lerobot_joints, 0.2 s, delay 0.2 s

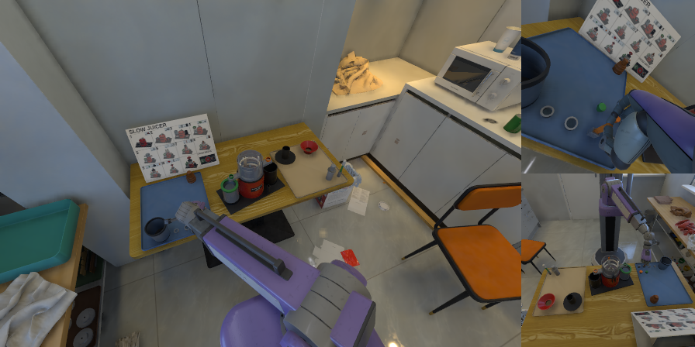R joints -29 69 70 -28 -45 54, 596 254 789, -6 1 -100, 99 -15 -6, 0, tips 18 39 103, 20 52 102, 7 32 76, -8 29 69, -16 31 59. Torso joints 694. Base. Head -20 49. Camera 29 145 1672, 62 -23 -75, -35 -94 0
{"j1.pos": -29.4, "j2.pos": 69.0, "j3.pos": 69.7, "j4.pos": -28.4, "j5.pos": -45.2, "j6.pos": 53.8, "grip.pos": 0, "thumb_x.pos": 17.5, "thumb_y.pos": 39.3, "thumb_z.pos": 103.0, "index_x.pos": 20.0, "index_y.pos": 52.0, "index_z.pos": 101.7, "middle_x.pos": 6.6, "middle_y.pos": 32.1, "middle_z.pos": 75.9, "ring_x.pos": -8.2, "ring_y.pos": 28.8, "ring_z.pos": 68.8, "little_x.pos": -16.3, "little_y.pos": 31.0, "little_z.pos": 58.9, "t1.pos": 694.5, "forward.pos": 0.0, "left.pos": 0.0, "turn_left.pos": 0.0, "pan.pos": -20.2, "tilt.pos": 48.8}

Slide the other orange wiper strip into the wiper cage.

{"j1.pos": -29.3, "j2.pos": 74.1, "j3.pos": 53.1, "j4.pos": -26.2, "j5.pos": -49.7, "j6.pos": 50.5, "grip.pos": 0, "thumb_x.pos": 19.6, "thumb_y.pos": 53.8, "thumb_z.pos": 93.8, "index_x.pos": 22.9, "index_y.pos": 39.3, "index_z.pos": 91.7, "middle_x.pos": 6.6, "middle_y.pos": 31.7, "middle_z.pos": 70.4, "ring_x.pos": -8.1, "ring_y.pos": 28.3, "ring_z.pos": 63.6, "little_x.pos": -15.7, "little_y.pos": 31.1, "little_z.pos": 57.9, "t1.pos": 694.5, "forward.pos": 0.0, "left.pos": -0.1, "turn_left.pos": 0.0, "pan.pos": -20.2, "tilt.pos": 48.8}
